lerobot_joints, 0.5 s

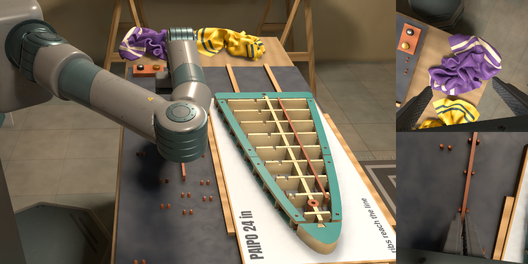R joints 75 78 -67 140 -86 98 3, 378 -372 903, 0 0 -100, 86 -51 0, 5. L joints 118 30 -99 84 -67 97 -126, 639 173 1105, 0 0 -100, 0 100 0, 128. Torso joints 620. Base. Camera -235 -1266 1620, 50 66 -56, 81 -58 4
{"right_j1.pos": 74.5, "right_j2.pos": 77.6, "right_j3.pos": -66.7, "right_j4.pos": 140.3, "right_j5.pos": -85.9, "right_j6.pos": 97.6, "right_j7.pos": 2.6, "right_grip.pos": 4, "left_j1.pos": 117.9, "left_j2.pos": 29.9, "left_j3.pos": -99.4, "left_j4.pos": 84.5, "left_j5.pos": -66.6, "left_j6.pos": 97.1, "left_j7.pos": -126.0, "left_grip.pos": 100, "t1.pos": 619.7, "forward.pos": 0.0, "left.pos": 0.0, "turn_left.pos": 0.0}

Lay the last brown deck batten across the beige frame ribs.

{"right_j1.pos": 78.9, "right_j2.pos": 76.8, "right_j3.pos": -63.4, "right_j4.pos": 138.9, "right_j5.pos": -79.8, "right_j6.pos": 102.0, "right_j7.pos": 3.0, "right_grip.pos": 0, "left_j1.pos": 117.9, "left_j2.pos": 29.9, "left_j3.pos": -99.4, "left_j4.pos": 84.5, "left_j5.pos": -66.6, "left_j6.pos": 97.1, "left_j7.pos": -126.0, "left_grip.pos": 100, "t1.pos": 619.8, "forward.pos": -0.1, "left.pos": 0.0, "turn_left.pos": 0.0}
